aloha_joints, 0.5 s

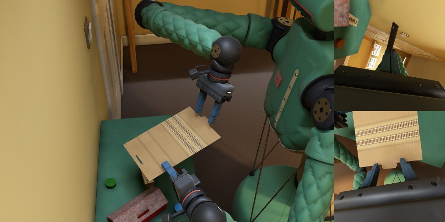R joints 103 10 -74 121 -90 97 85, 494 202 225, 30 17 -94, 45 -89 -2, 52. L joints 19 27 21 123 -75 79 70, 636 342 168, 38 -93 0, 18 7 98, 0. Torso joints 455. Camera 719 1082 1008, -9 -76 -65, -99 15 -3
[0.336, 0.475, 0.369, 2.150, -1.309, 1.386, 1.222, 0.00, 1.791, 0.170, -1.283, 2.110, -1.579, 1.687, 1.491, 0.48, 0.455]

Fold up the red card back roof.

[0.336, 0.474, 0.370, 2.149, -1.308, 1.386, 1.222, 0.00, 1.669, 0.326, -1.166, 2.227, -1.651, 1.482, 0.899, 0.48, 0.455]
